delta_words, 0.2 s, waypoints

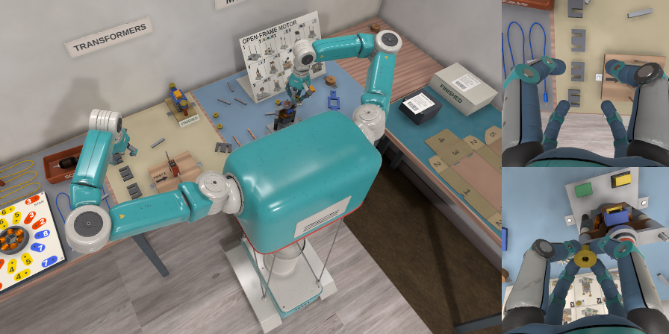R 191 976 955, 0 100 0, -89 0 46, 19, tips 0 -16 122, 16 0 123, 0 16 122, -16 0 123. L -417 898 638, -18 95 26, 23 -22 95, 60, tips 0 37 123, 37 0 123, 0 -37 123, -37 0 123. Base. Camera 1128, 1 84 54, 100 -1 0

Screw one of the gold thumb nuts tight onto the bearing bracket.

R near 1 cw 1 close 15t500511494i481500490m499483491r519500489 L right 0 close 1t500501501i500500500m500500500r500500500 B500500500
